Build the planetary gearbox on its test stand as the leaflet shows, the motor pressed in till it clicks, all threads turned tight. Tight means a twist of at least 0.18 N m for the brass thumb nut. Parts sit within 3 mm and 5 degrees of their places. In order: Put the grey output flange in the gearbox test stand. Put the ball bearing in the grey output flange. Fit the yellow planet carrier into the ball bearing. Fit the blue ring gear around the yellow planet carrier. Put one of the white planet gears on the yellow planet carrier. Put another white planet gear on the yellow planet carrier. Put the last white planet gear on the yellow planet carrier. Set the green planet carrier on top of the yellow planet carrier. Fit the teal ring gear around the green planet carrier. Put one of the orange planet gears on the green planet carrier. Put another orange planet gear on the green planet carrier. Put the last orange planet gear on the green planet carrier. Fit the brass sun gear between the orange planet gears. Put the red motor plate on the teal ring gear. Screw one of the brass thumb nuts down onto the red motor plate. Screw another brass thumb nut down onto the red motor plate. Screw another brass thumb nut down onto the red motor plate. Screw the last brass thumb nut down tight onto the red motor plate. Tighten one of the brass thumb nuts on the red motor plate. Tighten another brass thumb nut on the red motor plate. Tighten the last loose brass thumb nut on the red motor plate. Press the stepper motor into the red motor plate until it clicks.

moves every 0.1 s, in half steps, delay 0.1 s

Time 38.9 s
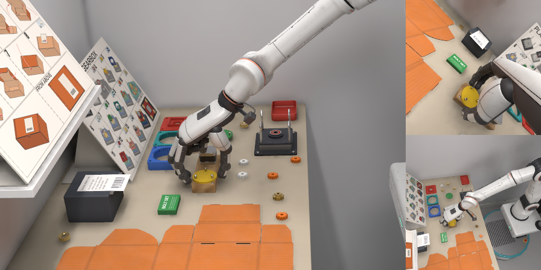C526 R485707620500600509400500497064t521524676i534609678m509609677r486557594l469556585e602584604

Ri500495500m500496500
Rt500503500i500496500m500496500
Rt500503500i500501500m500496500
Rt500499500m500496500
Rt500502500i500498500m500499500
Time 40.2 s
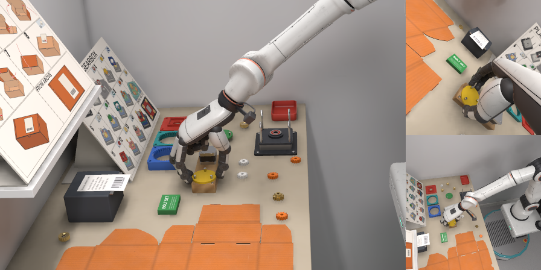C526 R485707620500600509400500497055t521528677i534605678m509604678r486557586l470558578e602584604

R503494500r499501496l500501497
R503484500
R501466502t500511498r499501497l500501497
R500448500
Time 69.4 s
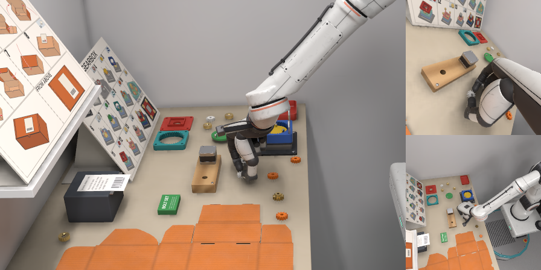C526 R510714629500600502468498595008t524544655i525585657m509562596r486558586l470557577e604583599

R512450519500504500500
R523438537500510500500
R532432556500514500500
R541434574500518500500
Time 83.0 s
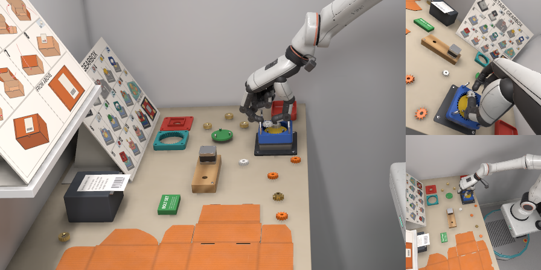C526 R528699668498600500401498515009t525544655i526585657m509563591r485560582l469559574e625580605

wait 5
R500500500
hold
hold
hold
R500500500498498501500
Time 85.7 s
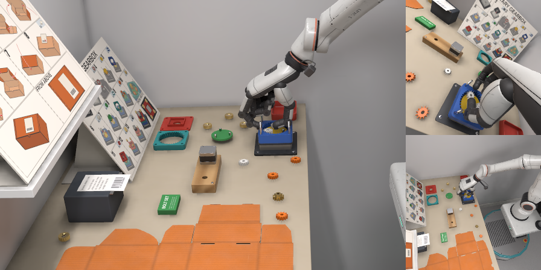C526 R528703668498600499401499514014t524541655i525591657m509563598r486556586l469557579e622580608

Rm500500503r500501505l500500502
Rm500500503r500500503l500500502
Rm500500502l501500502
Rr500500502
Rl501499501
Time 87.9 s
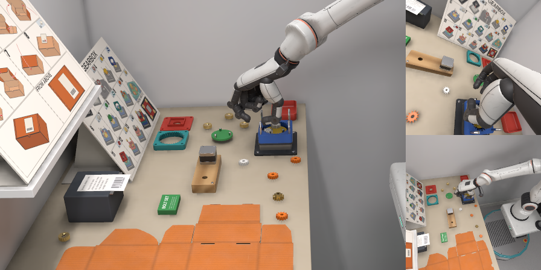C526 R521693657499600500414499550017t524540654i525593656m509562605r486557594l470555584e631579599

R489512486500514500500
R489516486501516502500
R491518484501516502500
R491520484500514500500
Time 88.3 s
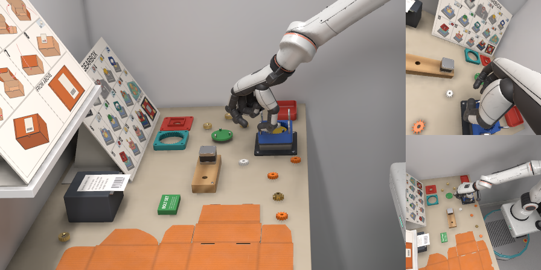C526 R518696654499600501420498560017t524540654i525593656m509562605r486557594l470555584e629579600

R488522481500518500500
R482520476500526500500
R481518474502528499500
R481516479503524500500
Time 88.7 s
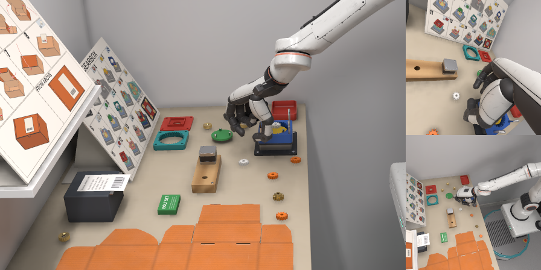C526 R515701650499600501431499572017t524540654i525593656m509562605r486557594l470555584e625579601

R488512484501516502500
R496508491500508500500
R499506496
hold
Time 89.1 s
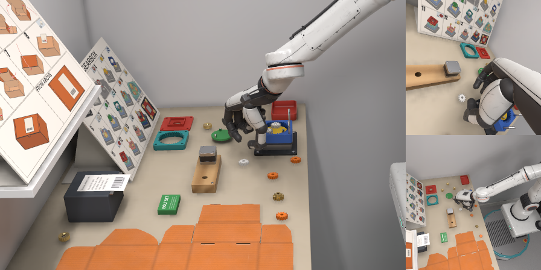C526 R513703647499600502439498579017t524540654i525593656m509562605r486557594l470555584e620580602

hold
R501498502
hold
hold
R498508497
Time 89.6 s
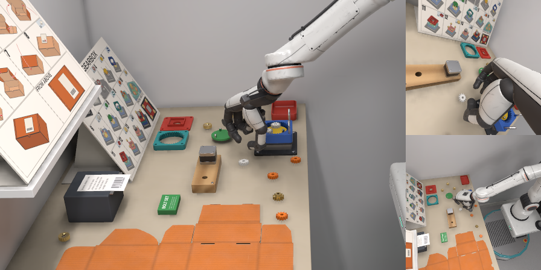C526 R512704647499600502439498579017t524540654i525593656m509562605r486557594l470555584e619580602

R495518494
R494528495
R495534496
R498534497
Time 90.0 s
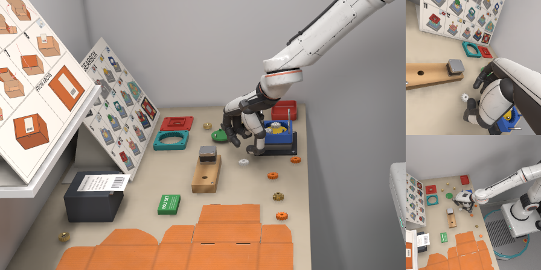C526 R511707646499600502439498579017t524540654i525593656m509562605r486557594l470555584e616581602

R500530497l500500501
R500520500
R500514500
hold
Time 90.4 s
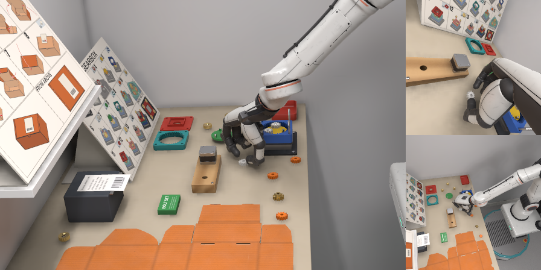C526 R511714645499600502439498579017t524539654i525593656m509562605r486557594l470555585e611582604

R503500500
hold
Rt500503500i500498500
Rt500505500i500495500
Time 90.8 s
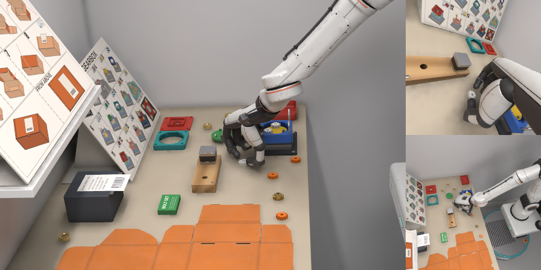C526 R511715646499600502439498579017t524539654i525593656m509562605r486557594l470555585e610582604

Rt500504501
Rt500503500i500495500
Rt500502500i501495500
Rt500502500i501495500
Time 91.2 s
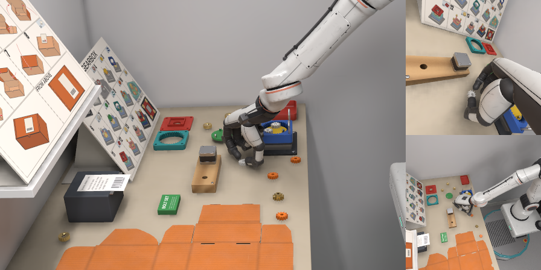C526 R511715646499600502439498579010t524544655i525589656m509562605r486557594l470555585e610582604

Rt500502500i501495500
Rt500499500i500499499r500500499l500500499
Rt500502498i500497498m500500497r500501497l500500497
Rm500499495r500500496l501501496
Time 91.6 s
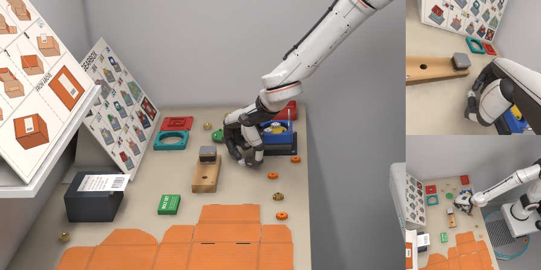C526 R511715646499600502439498579008t524545655i526586657m509562605r486557594l470555585e611582604

Rt500505499i500496499r500500496l501501496
Rm500500495r500500496l501501496
R502498499498502501500m500500495r500500496l501501497
Rr500500496l500501497
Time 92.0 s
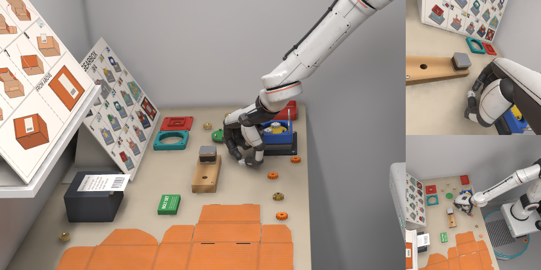C526 R511715646499600502438498579007t524545655i525586657m509561600r486557589l470557580e610582604

Rt501504498m500500496r500501496l500501497
R501498502
R501488502m500501497r499501497l500501497
R503474500
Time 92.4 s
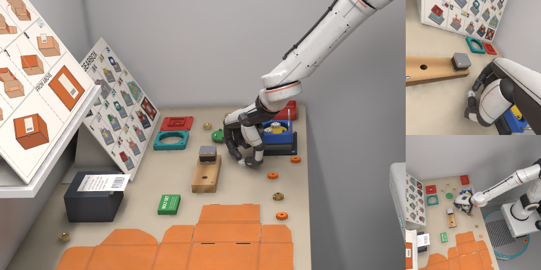C526 R511715645499600501439498579007t524545655i525586657m509561594r486558584l470558576e610582604

R502454499m500502498r499502498
R501440502500498500500
R506430505500494500500
R513426510500490500500
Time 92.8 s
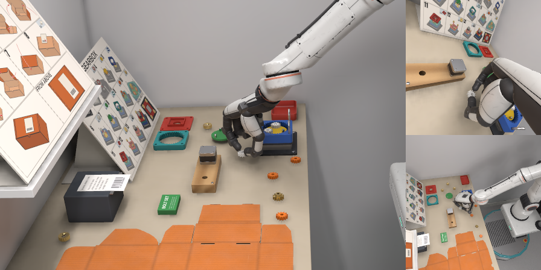C526 R511706645499600502439498579008t525545655i525586657m509563592r486559582l469559574e617580602

R524432519500482500500m500500501l501500501
R533442523499474498500
R533460523499474498500
R524476519500478500500m500500499
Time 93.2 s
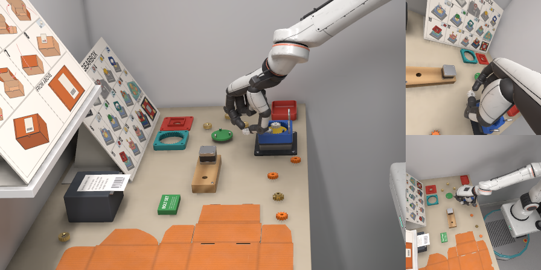C526 R515692649499600502429498570008t525545655i525586657m509563592r485560582l470559574e630579599

R519492515500484500500l500500499
R517498512499488498500
R514500509499490498500
R513498510500490500500
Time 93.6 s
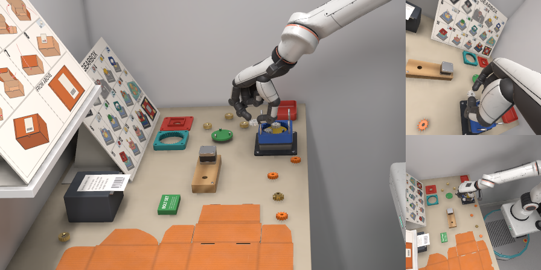C526 R520689652499600501420498560008t525545655i525586657m509563591r485560582l469559574e635579597

R513498510500490500500
R514498512500490500500
R514500509500490500500
R514500509500490500500
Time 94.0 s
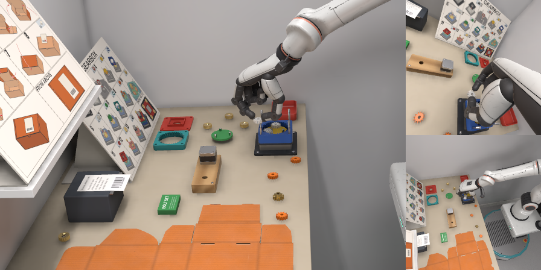C526 R523689654499600501416499553008t525545655i525586657m509563591r485560582l469559574e636579596

R517500512500488500500
R519500515498486501500
R521500514497484500500
R521498514500482500500
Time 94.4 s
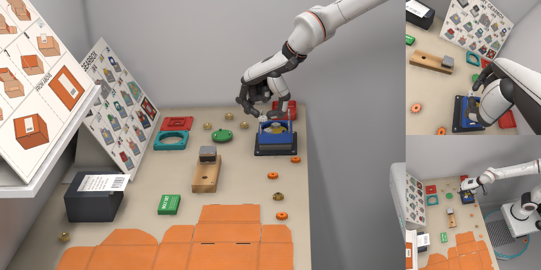C526 R526689657498600500411498545008t525545655i525586657m509563591r485560582l469559574e636579595

R522498516500482500500
R523500517500482500500
R526500521500478500500
R531502524500474500500
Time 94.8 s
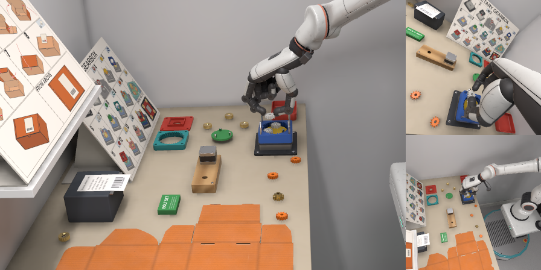C526 R531689660498600500406498533008t525545655i525586657m509563591r485560582l469559574e636579595

R532510526499474498500
R530522523499476498500
R521536514500482500500
R512546509500490500500
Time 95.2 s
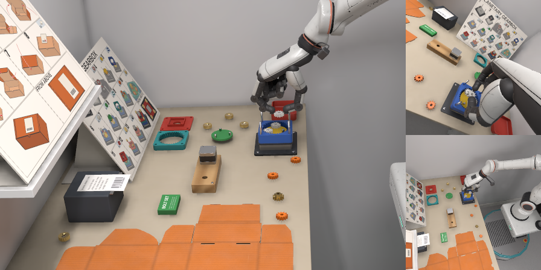C526 R537691665498600499401498514008t525545655i525586657m509563591r485560582l469559574e632579597

R505544504
R503532500
R502518499t500503499l501500500
R502504499t500502499i501497498m500500502r500500501l501499501
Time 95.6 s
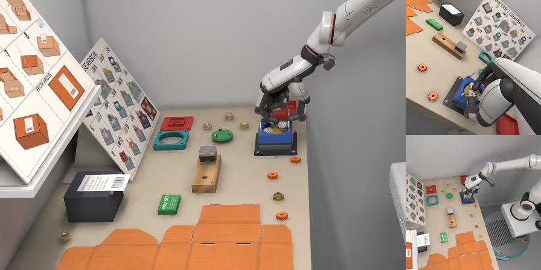C526 R538700667498600499401498510008t525545655i525586657m509563591r485560582l469559574e628579603

Rm500499503r500500502l501499502
Rm500499504r500499503l501499503
hold
R500500500499498498500
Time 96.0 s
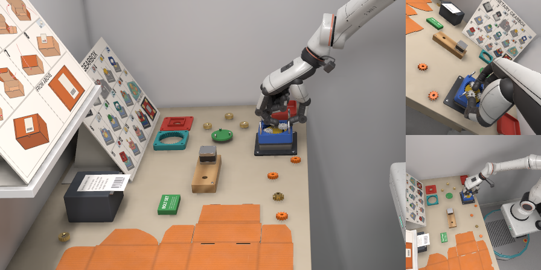C526 R539700666498600499401498510008t525544655i526586657m509562594r486559584l470558576e628579603

R500502500497498500500
R500504500
R500506500
R500506500
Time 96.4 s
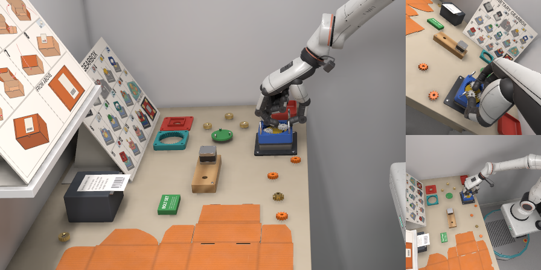C526 R538701666498600498400498509008t525544655i526586656m509562596r486559585l470557577e627579604

R500506500
R502504499
hold
hold
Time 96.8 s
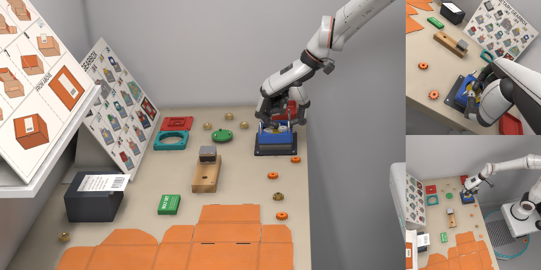C526 R538702667498600498400498509008t525544655i526586656m509562596r486559585l470557577e627580604

hold
Rt500502500i500499500
Rt500501500i500499500
Rt500499500i500501500
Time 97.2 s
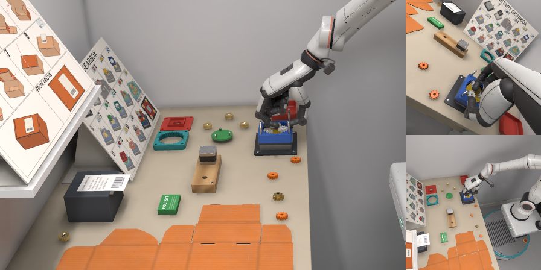C526 R538702666498600498400498509008t525544655i526586657m509562596r486559585l470557577e627580604

Rt500498500i500502500
Rt500497500i500503500
Rt500497500i499505500m500500504r500500503l500499502
Rt500499500m500499507r500498504
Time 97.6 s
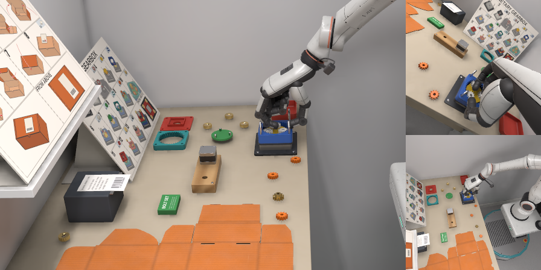C526 R538702666498600498400498509011t524543655i525588657m509562596r486559585l470557577e627579604

Rm500500507r500497505l500499502
Rm500500505r500498504l500500502
Rm500500503r500500503l501500502
Rr500501502l501500502
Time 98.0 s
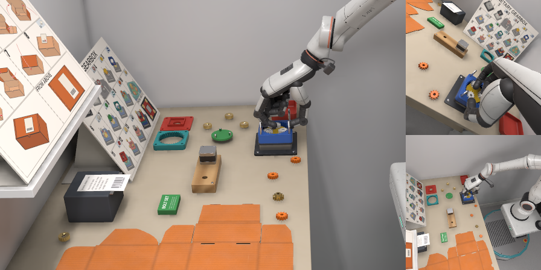C526 R538702666498600498400498509014t524542655i525592657m509562603r486556590l469556580e627579604

Rr500501502l501500502
Rl500500503
Rr500500501
hold
R500494500l501499501
R500482500
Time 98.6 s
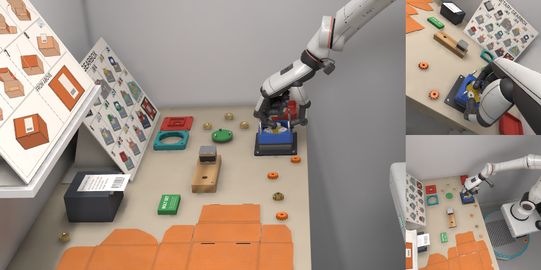C526 R538702666498600498400498509013t524542655i525592657m509561605r486557593l469556584e627579604

R500466500
R500452500m500500501
R500442500
R500438500
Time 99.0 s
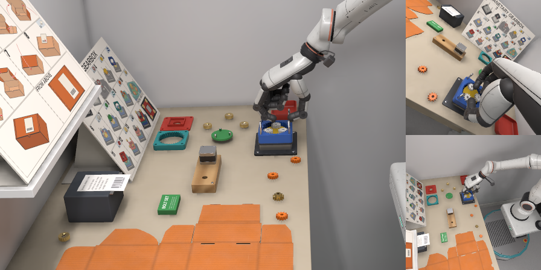C526 R538696667498600498400498509013t524542655i525592657m509561605r486557594l470555584e629579601

R500444500
R500458500
R500474500
R502488499
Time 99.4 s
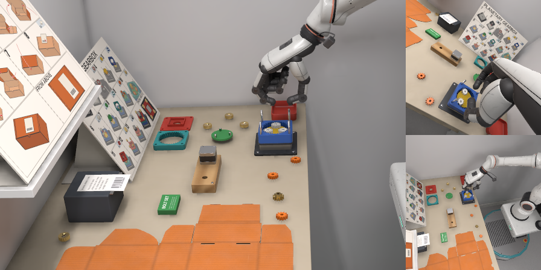C526 R538684667498600498400498509013t524542655i525592657m509561605r486557594l470555584e633579596

hold
R500500500
hold
hold
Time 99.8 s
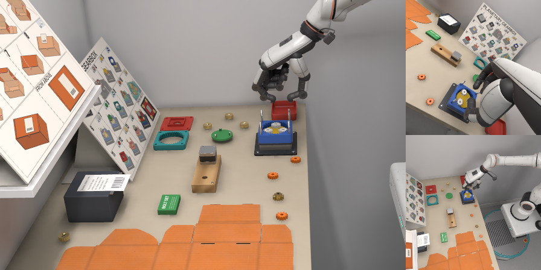C526 R538683666498600498400498509013t524542655i525592657m509561605r486557594l470555584e633579596

hold
Rt500497504i500503504m499500504
Rt500483516i499521518m498504526
Rt500465522i501541522m497531557
Rt498452515i507548513m498566565
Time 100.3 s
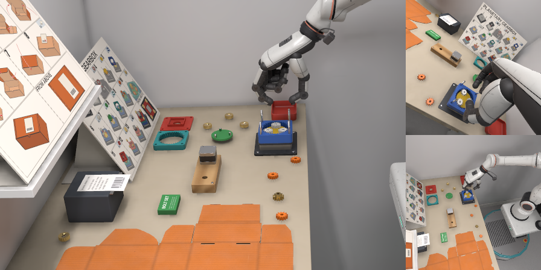C526 R538683667498600498400498509031t524531666i524606671m508562623r486557594l470555584e633579596

Rt498460504i508528502m501581542
Rt498478498i507511499m503549514
Rt499492498i504505499m503527500
Ri502505499
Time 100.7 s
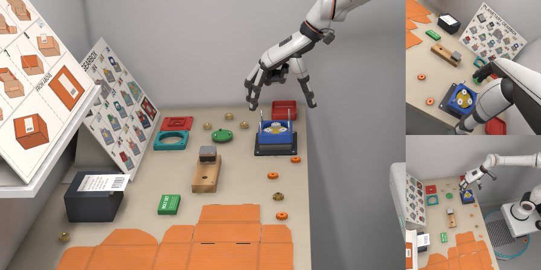C526 R538683666498600498400498509136t522486676i532645678m509641678r486557594l470555584e633579596

hold
Rt499507502i500498501m500497500
R494498502500498500500t500513502i500492501m500490500
R486498505t500516501i500489501m500488500
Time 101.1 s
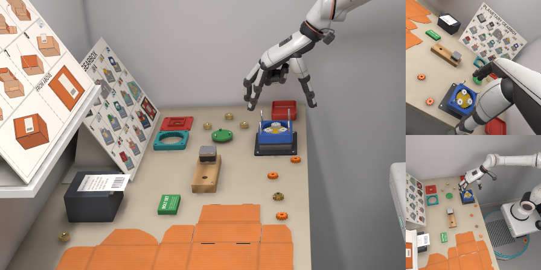C526 R538683667498600498400498509136t521488676i533647678m509646678r486557594l470555584e633579596

R476500511500498500500i500492500m500488500
R464500515500496500500t500508499i500496498m500488500
R447500520502494499500t500510500i500494499m500488500
R434500525503494500500t500514500i500491499m500488500
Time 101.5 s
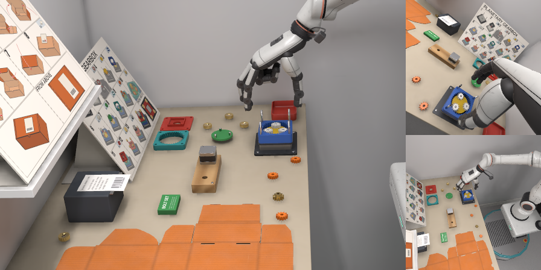C526 R532683669499600498400499506107t522504677i533634678m509630678r486557594l470555584e630579601

R428498527501492502500t500513500i501489500m500488500
R426498531501492502500t500510500i501489500m500489500
R425498530501494502500t500502500i500488500m500495500
R425498530501494502500t500502500i500490500m500496500
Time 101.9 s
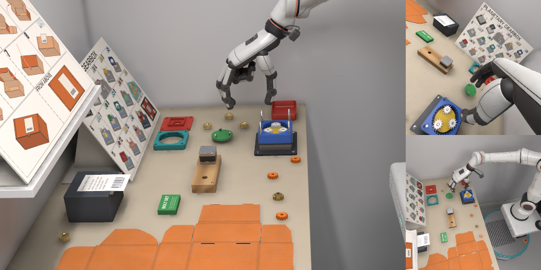C526 R516683676500600498400500501078t522518677i534621678m509615678r486557594l470555584e619581612

R428500527504492502500i500495500
R437504526504494502500i500501500
R450516520502496503500t500508499i499497499m500495499r500501497l500501498
R464532515501496504500t500501500i500499500m500500499r500500501l500500501
